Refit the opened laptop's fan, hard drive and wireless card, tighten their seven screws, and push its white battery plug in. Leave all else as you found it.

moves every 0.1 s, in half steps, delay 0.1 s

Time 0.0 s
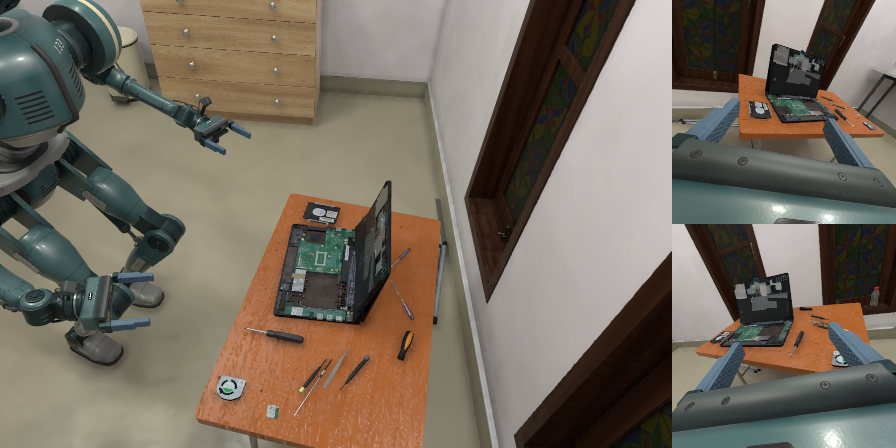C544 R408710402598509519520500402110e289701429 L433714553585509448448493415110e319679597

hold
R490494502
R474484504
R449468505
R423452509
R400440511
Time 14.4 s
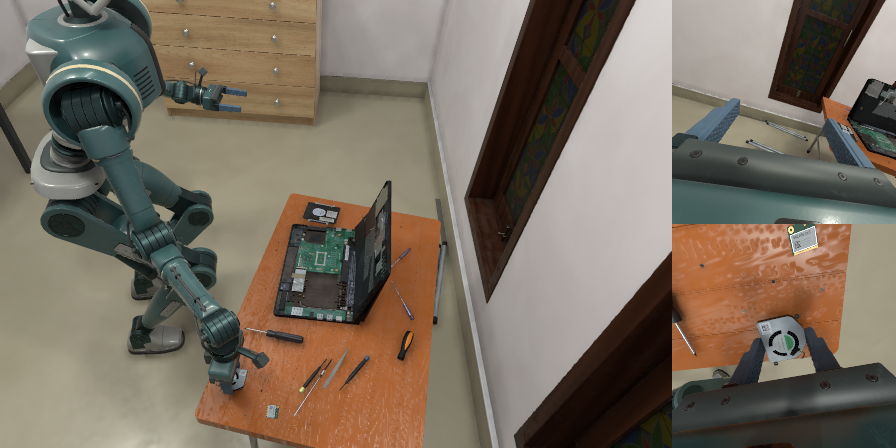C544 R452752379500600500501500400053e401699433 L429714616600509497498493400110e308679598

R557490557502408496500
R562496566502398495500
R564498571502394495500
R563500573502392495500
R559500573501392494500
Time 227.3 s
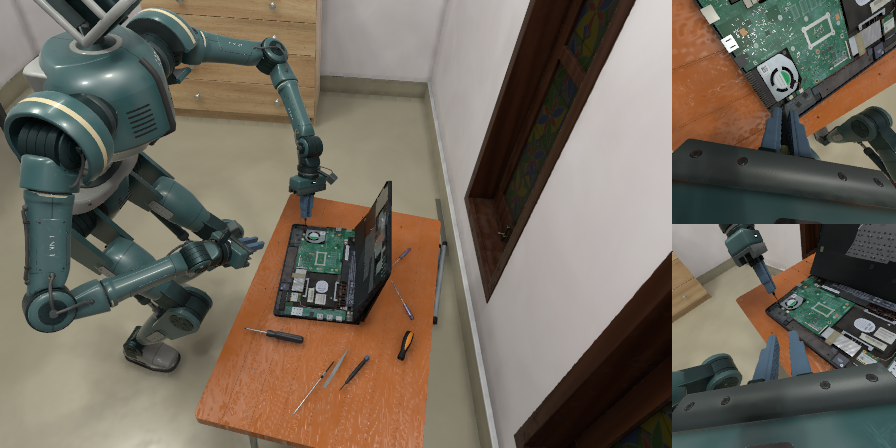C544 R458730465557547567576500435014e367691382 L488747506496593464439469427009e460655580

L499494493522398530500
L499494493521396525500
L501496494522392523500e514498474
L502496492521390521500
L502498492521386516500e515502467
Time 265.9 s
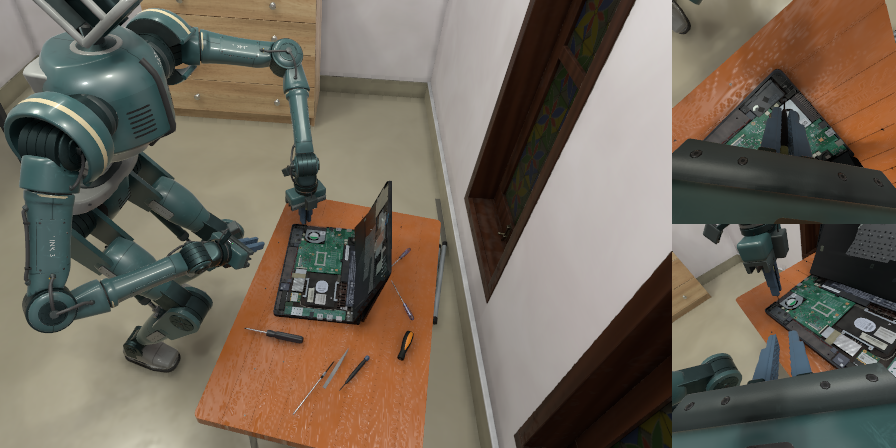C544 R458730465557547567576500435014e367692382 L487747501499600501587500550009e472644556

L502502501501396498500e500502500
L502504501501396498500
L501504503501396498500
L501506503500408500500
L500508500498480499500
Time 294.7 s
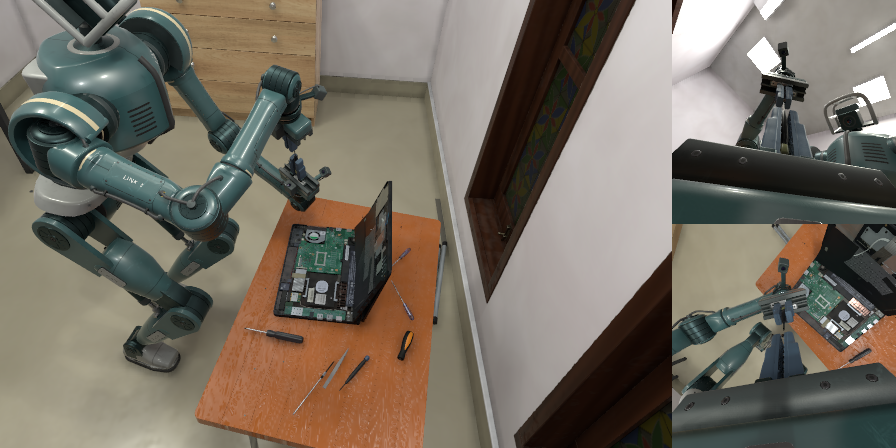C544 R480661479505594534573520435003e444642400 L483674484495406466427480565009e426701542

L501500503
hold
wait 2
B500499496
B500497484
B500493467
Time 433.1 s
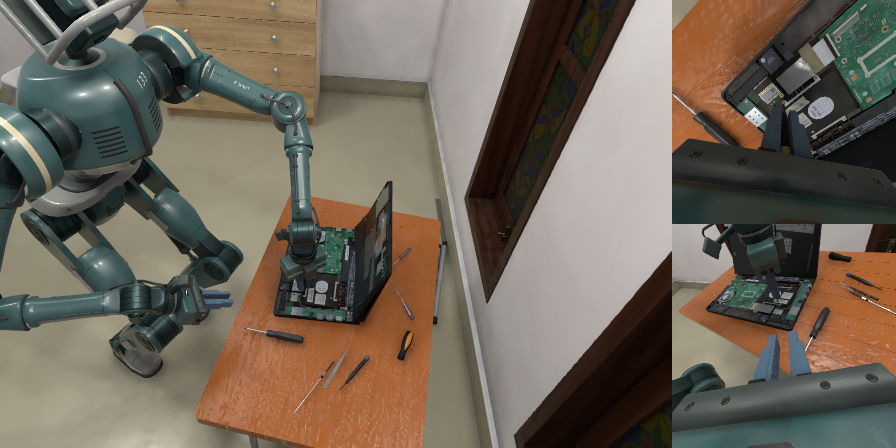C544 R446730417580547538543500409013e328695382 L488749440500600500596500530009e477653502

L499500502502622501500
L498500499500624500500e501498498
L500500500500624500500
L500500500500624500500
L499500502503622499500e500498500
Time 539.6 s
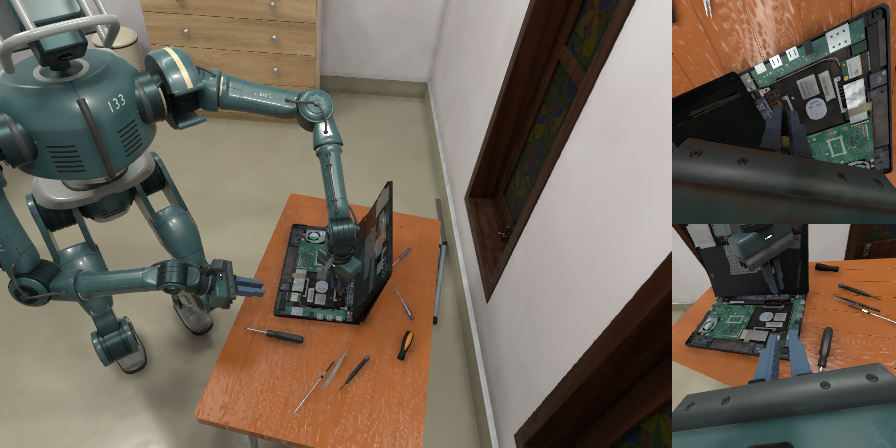C544 R465729425586547522525500403013e342709409 L511746437500600500427500568009e493647497

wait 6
L502500501
hold
hold
hold
hold
R500502500
R500504500 L500504500
R500506500
L500504500
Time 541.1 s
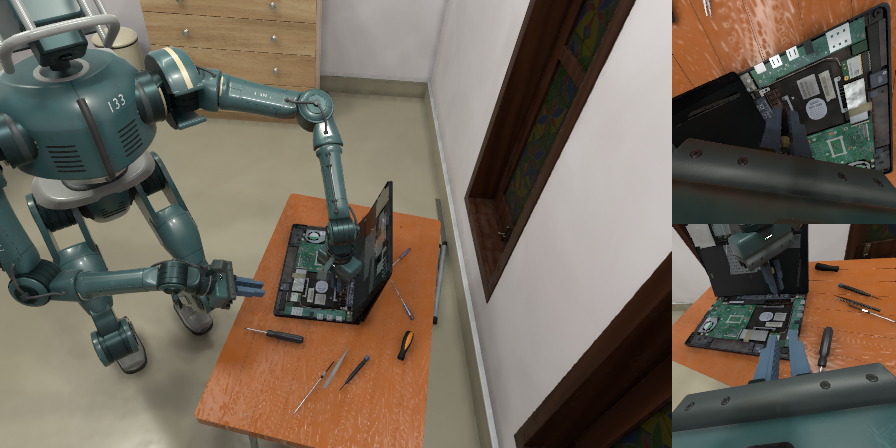C544 R465730425586547522525500403013e342709409 L511746438500600500427500568009e493647496

hold
L500500500
hold
hold
hold
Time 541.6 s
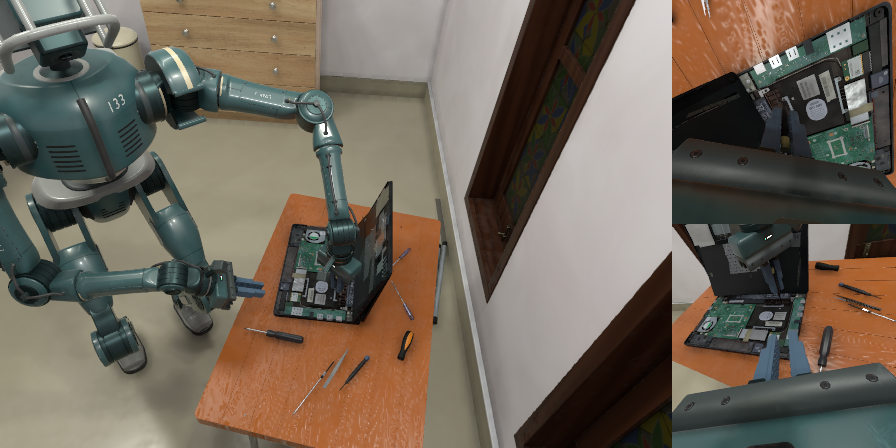C544 R465730425586547523525500403013e342709409 L511746438500600500427500568009e493648496

hold
L500500500500510500500
L500500500500520500500
L500502500500528500500
L501502498500532500500
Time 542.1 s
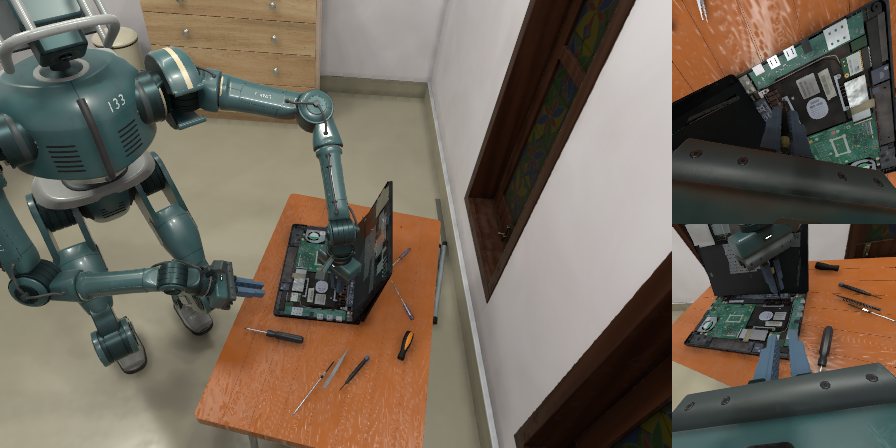C544 R465730425586547523525500403013e342709409 L511746437500600500433500574009e493648497

L501502498500538500500
L500500500502546501500
L500500500502552501500e501496494
L500500500500554500500
L500500500500556500500
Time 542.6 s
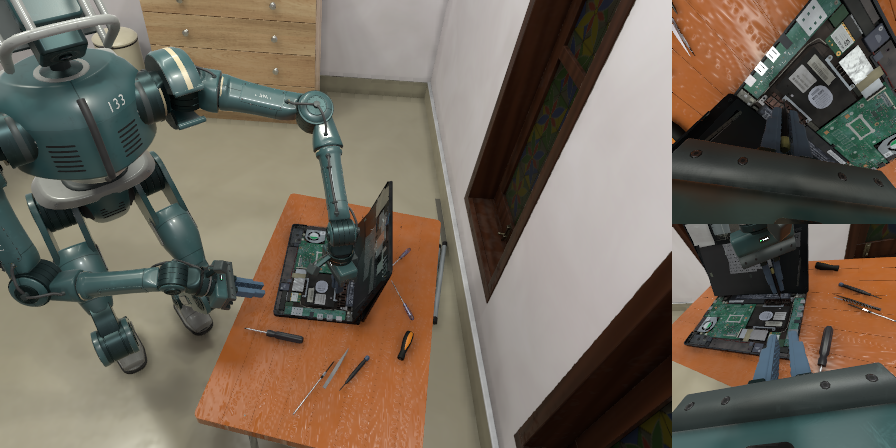C544 R465730425586547523525500403013e342709409 L511746437500600500468500595009e493648496

L500500500500556500500
L500500500500552500500
L500500500500544500500
L500502500500526500500
hold
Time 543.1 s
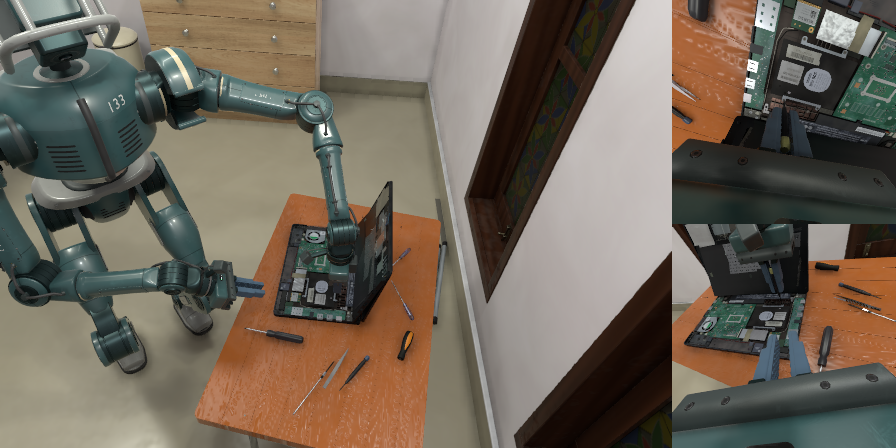C544 R465730425586547523525500403013e342709409 L511746437500600500512500599009e493648497

hold
L498502499500524500500
L498502499501548498500e501496498
L498502499501568498500
L498502499503580499500
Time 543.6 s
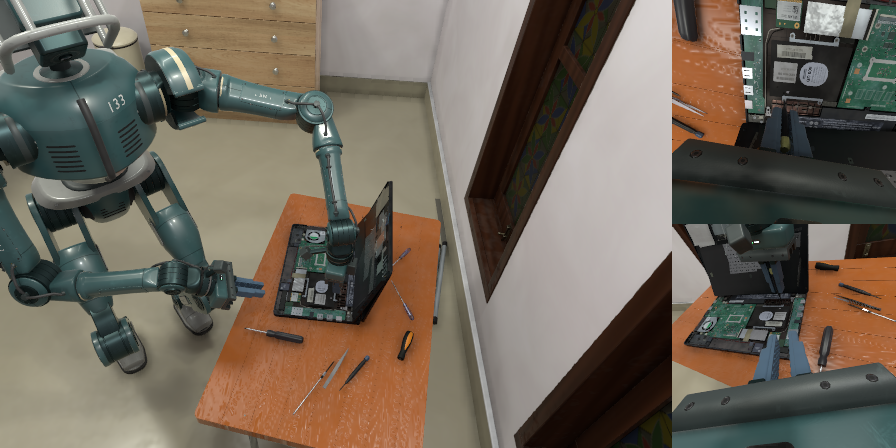C544 R465730425586547523525500403013e342709409 L511746437501600500535500594009e493648496

L498502499503594499500e500498496
L498502499503602499500
L498504499503604499500
L498504499503606499500
L497504501503606499500e501496498
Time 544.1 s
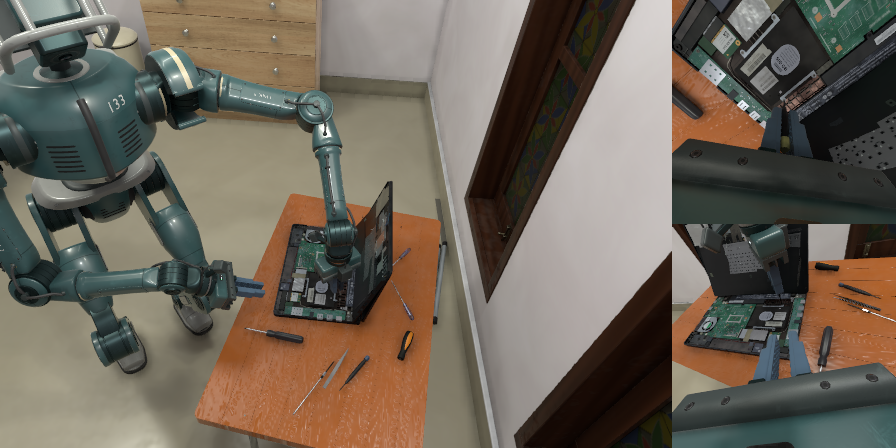C544 R465730425586547523525500403013e342709409 L510746437502600500594498533009e493648496

L497504501502606501500
L497504501504606502500
L499504502504606500500
L499504502503606499500e501498498
L499504502502600501500
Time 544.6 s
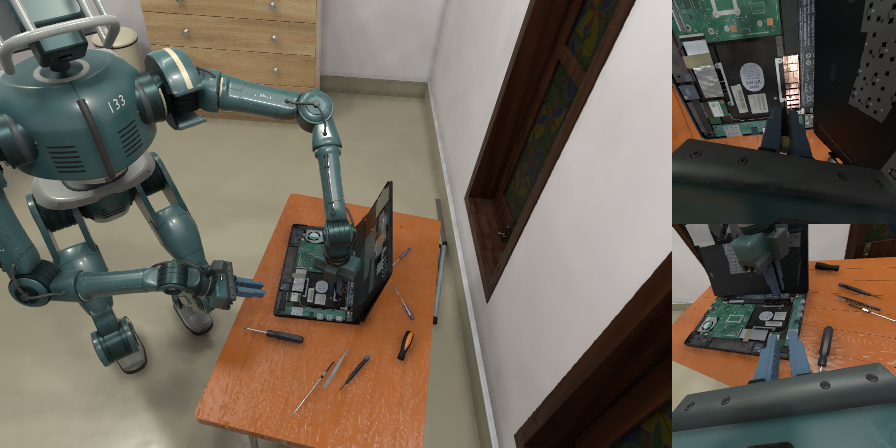C544 R465730425586547522525500403013e342709409 L510746437503600500581497441009e493647496

L499500502502564501500
L500498500502524501500
L500494500
L500492500
L500494500
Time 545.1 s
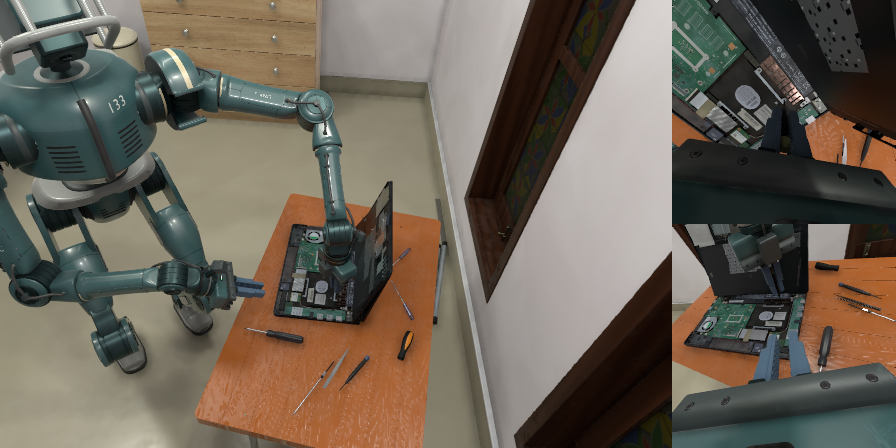C544 R465730425586547523525500403013e342709409 L510746437502600500554499416009e493647497

hold
hold
L498500499498458495500
L496500498495416491500
L496500498492396490500e500494504
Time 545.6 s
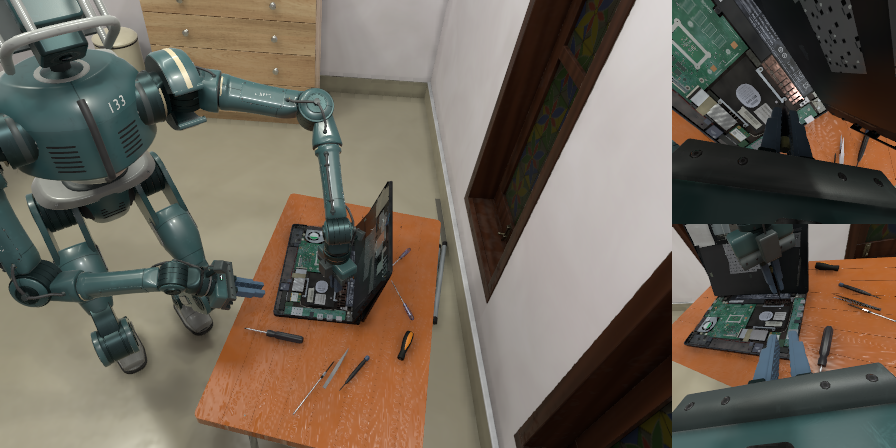C544 R465730425586547523525500403013e342709409 L510745437505600500569497428009e493647497

L496500500489394491500
L498500499489392495500
L500500500489392499500e500504500
L502500501488394501500
L502500501488394501500
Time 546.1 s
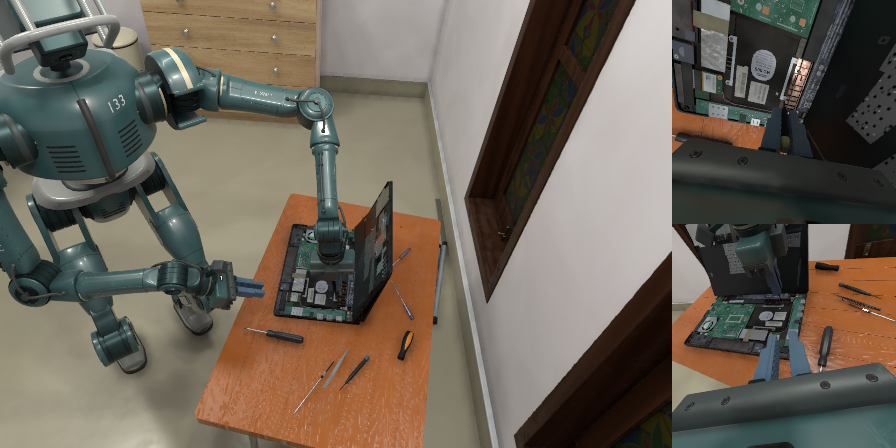C544 R465730425586547523525500403013e342709409 L509745437510599499598490515009e493647498

L502500501488394501500
L502500501488394501500e500500500
L502500501488394501500
L500500500488394501500
L499500502488394501500
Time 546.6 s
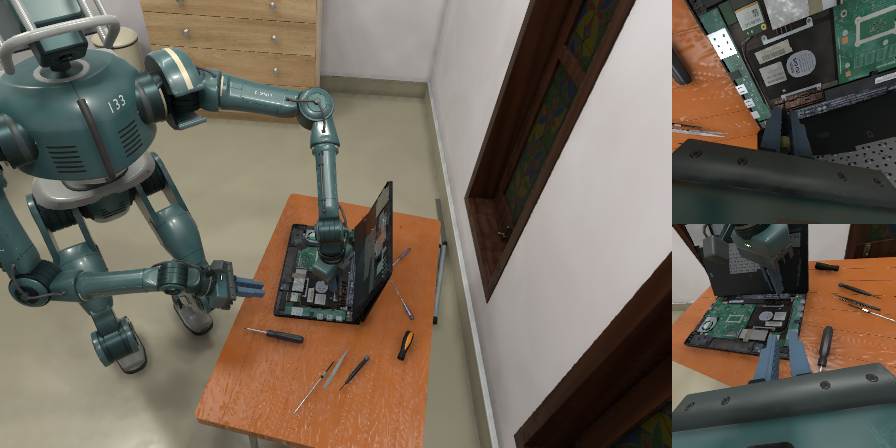C544 R465730425586547523525500403013e342709409 L510745437510599499544497590009e493648499

L499500502489396499500
L500500500489394499500e499502502
L500500500488392501500
L500500500487394500500
L501500503488396501500e499502506
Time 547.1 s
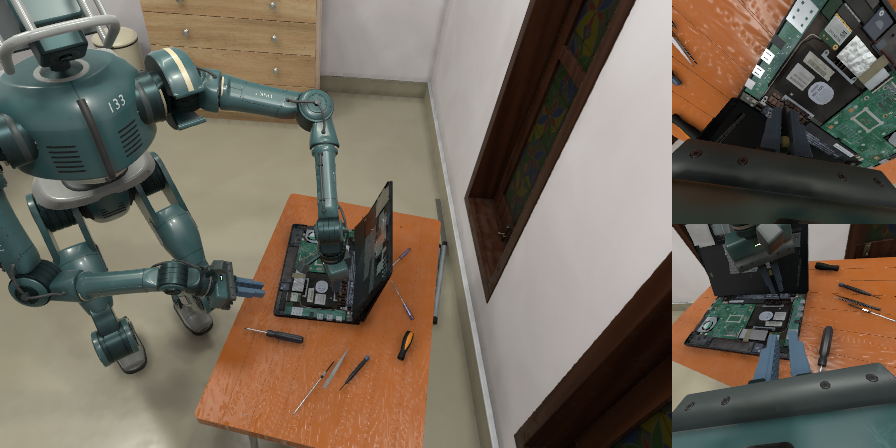C544 R465730425586547523525500403013e342709409 L509745437510599499452506587009e493650500

L499500502488396501500
L500500500488400501500
L499500502493436501500
hold
L501500498500496500500
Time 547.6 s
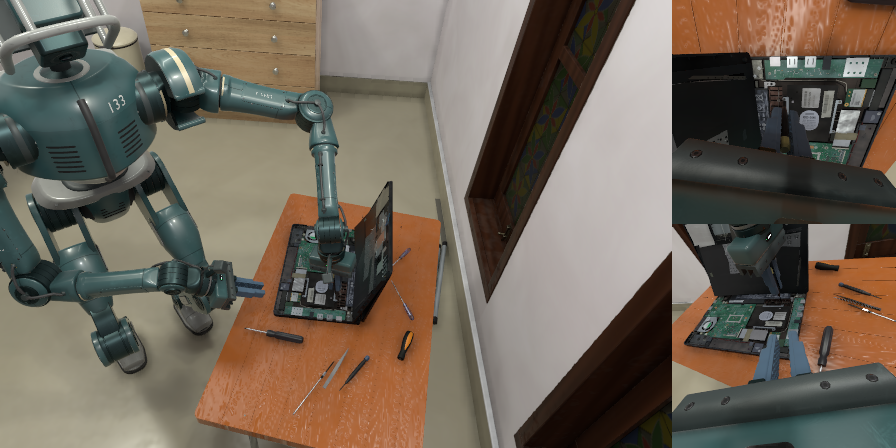C544 R465730425586547523525500403013e342709409 L509745438510599499405510530009e492651501

hold
L500500500
hold
L500504500
L500510500501508498500
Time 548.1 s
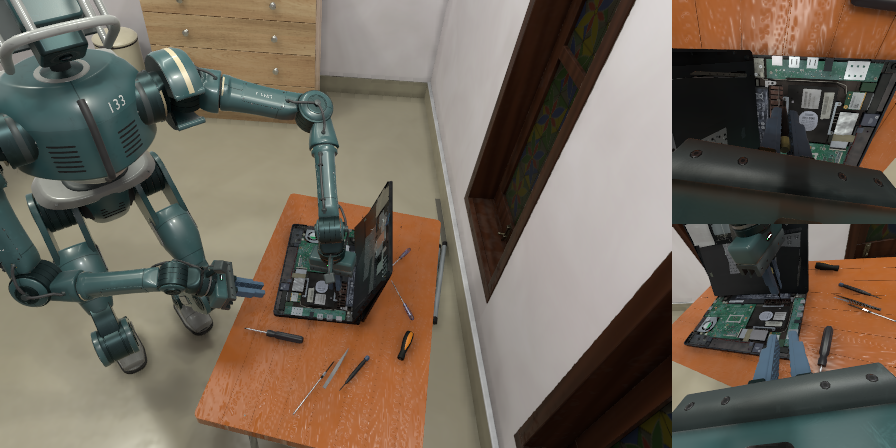C544 R465730425586547523525500403013e342709409 L509746438510599499405510530009e492651501

L500510500505548498500e501496494
L500506500509592500500e502492492
L501504498513616500500
L501504498513620500500
L501504498513622500500
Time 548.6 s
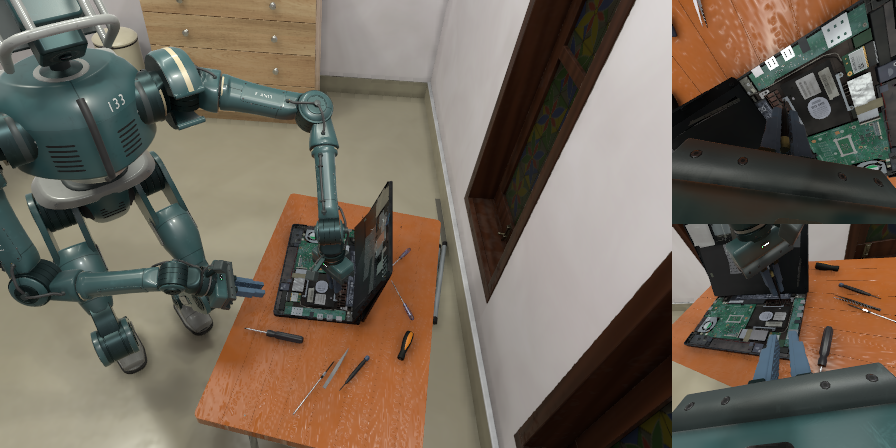C544 R465730425586547523525500403013e342709409 L510747437510599499452506588009e493650500

L500504500513622500500e502492490
L498504499514622498500
L498504499514622498500
L498504499513622500500
L498504499513620500500e501496494
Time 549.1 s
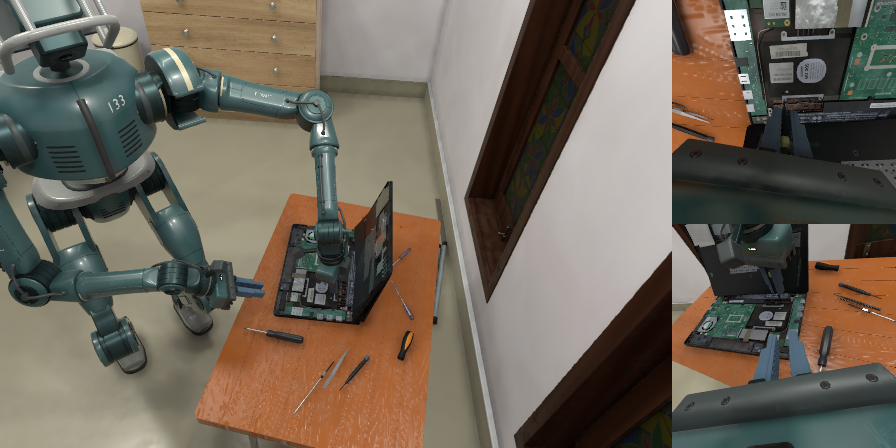C544 R465730425586547522525500403013e342709409 L509747437511599499556495583009e493649498

L498504499513620500500
L498504499513622500500
L497504501513622500500e502494492
L497504501513622500500
L497504501513622500500
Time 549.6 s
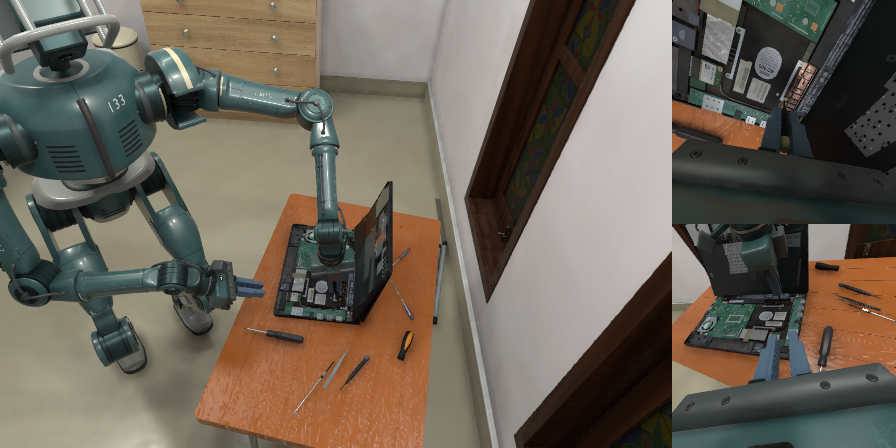C544 R465730425586547523525500403013e342709409 L509747437511599499599489488009e493647497

L499504502513620500500e501494494
L499504502513622500500
L499504502513622500500
L499504502514622498500
L499504502514622498500e501494494
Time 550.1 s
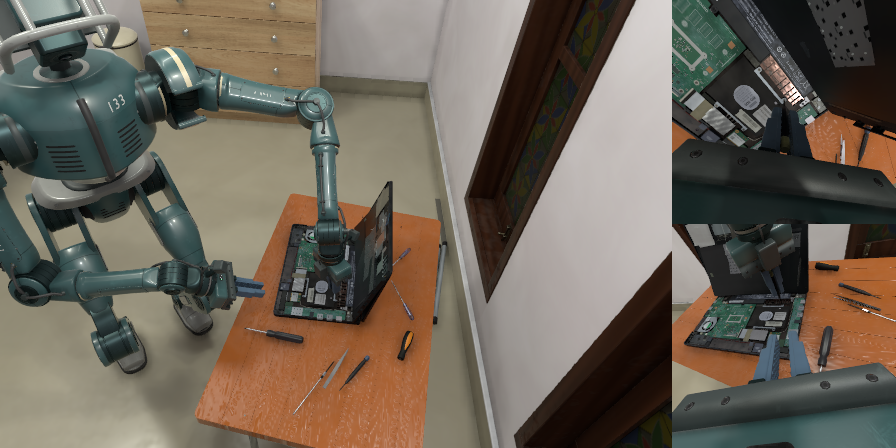C544 R465730425586547523525500403013e342709409 L509747437510599499535495406009e493646497

L499504502513622500500
L501504503513620500500
L501504503513620500500
L502504501513622500500
L502504501513622500500
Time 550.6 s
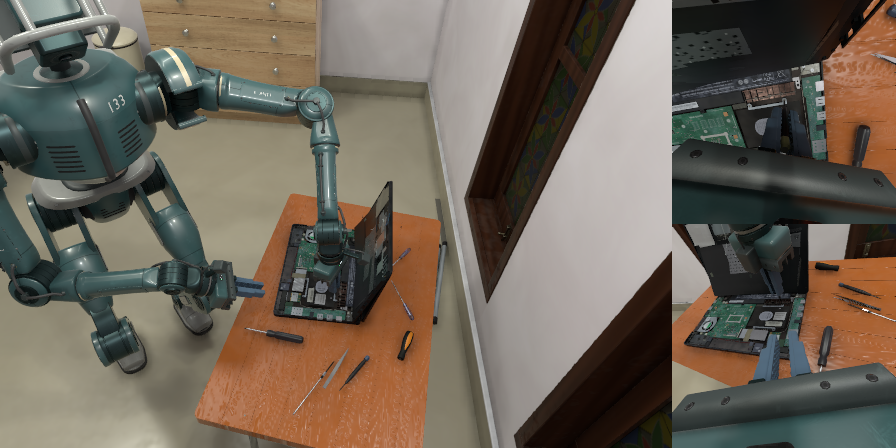C544 R465730425586547522525500403013e342709409 L509747438510599499433506426009e493645496

L502502501512614499500
L500496500507572499500
L500490500503528499500
hold
L500496500
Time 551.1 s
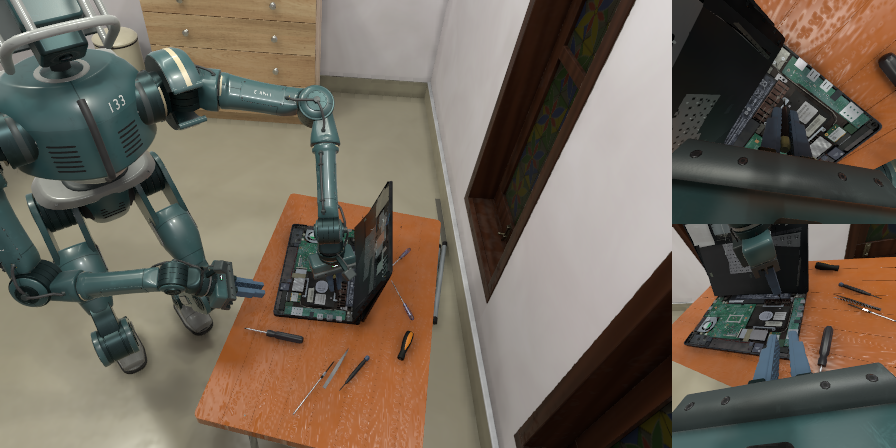C544 R465730425586547523525500403013e342709409 L509745438511599499405510471009e493644497

hold
hold
L497502501495452502500
L497502501488404501500
L500502500487382500500e500504500
L500500500487382500500
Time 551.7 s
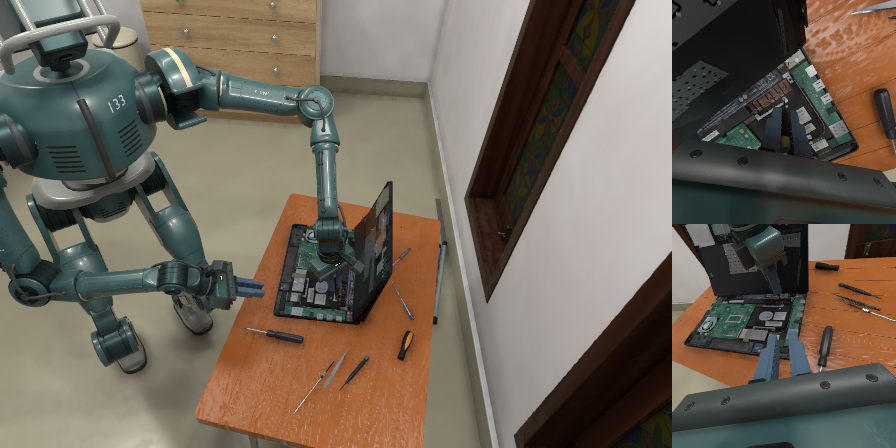C544 R465730425586547523525500403013e342709409 L509746438511599499433506426009e493645498

L499500497487380500500
L498500499488380501500
L499500497486378502500e499506502
L501500498486380502500
L500500500487380500500
